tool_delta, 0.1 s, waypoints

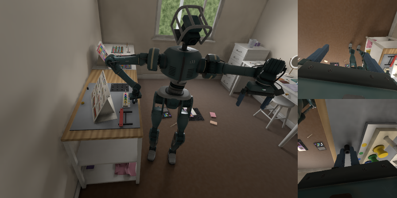R -82 873 1152, -12 94 32, -93 0 -36, 17. L 544 427 589, 0 100 0, -99 0 13, 110. Base. Camera 906, 4 59 81, 100 -7 0

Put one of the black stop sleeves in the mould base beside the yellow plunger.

R498500482500500499495 L500500501 B500500500
